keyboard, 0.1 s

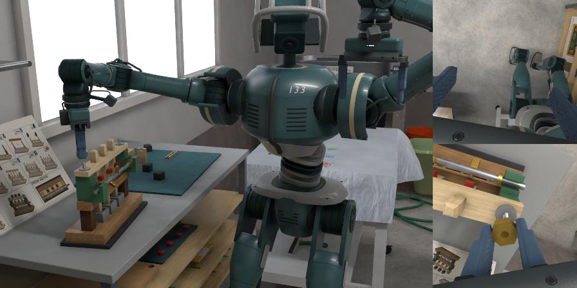R -356 359 1273, 0 100 0, 33 0 -94, 27. L 328 194 1095, 0 100 0, -87 0 50, 110. Base. Camera 613, -1 26 97, 100 2 0

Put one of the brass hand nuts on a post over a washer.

R> d1 f5 x10
